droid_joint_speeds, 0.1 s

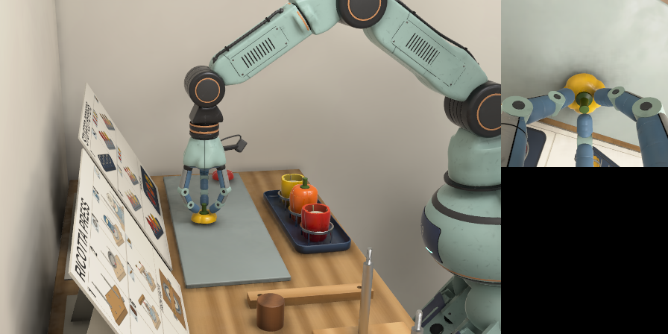R joints -13 39 77 -2 56 -81, 563 132 49, 0 1 -100, -7 100 1, 25, tips 0 -21 146, 17 10 147, -18 11 146. Torso joints 253. Camera 482 1495 616, -1 -94 -33, -100 0 2

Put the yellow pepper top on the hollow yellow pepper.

[0.00, 0.00, 0.00, 0.00, 0.00, 0.00, 0.83, 0.000, 0.020, 0.000, -0.019, -0.015, 0.000, 0.013, -0.005, 0.003, 0.000]
